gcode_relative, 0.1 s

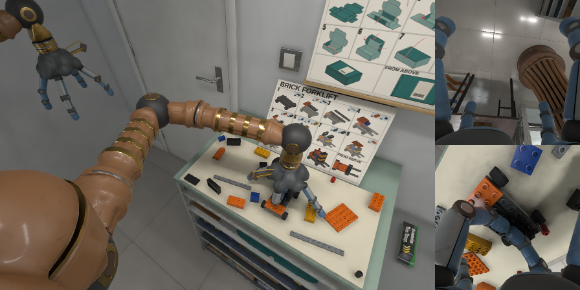R 279 -730 45, 0 0 -100, 60 -80 0, 0, tips 0 -9 156, 131 0 168, 0 9 156, -138 0 165. L 745 -120 334, 0 0 -100, 0 -100 0, 195, tips 0 110 179, 110 0 179, 0 -110 179, -110 0 179. Base. Camera -73 -448 748, 69 -14 -71, -29 -95 -9

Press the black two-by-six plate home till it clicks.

T1 G91 G1 X-0.3 Y0.0 Z4.7 A0.0 B0.0 C0.0 S9.2
